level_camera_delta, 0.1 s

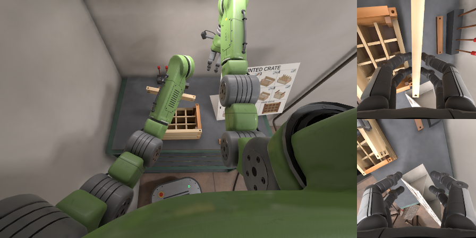R 177 490 568, -2 100 0, 38 1 93, 58, tips 18 -37 147, 18 37 147, -18 37 147, -18 -37 146. L -15 601 472, -10 95 28, 17 -26 95, 12, tips 18 14 146, 18 -14 146, -18 -14 146, -18 14 146. Base. Head -15 62. Camera 793, 0 88 47, 100 0 0

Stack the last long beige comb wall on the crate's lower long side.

R505500501500500498501t500500500i500500500m500501500r500500500 L501500498483493494488t500480490i500527486m500528485r500473486 B500500500 E499500
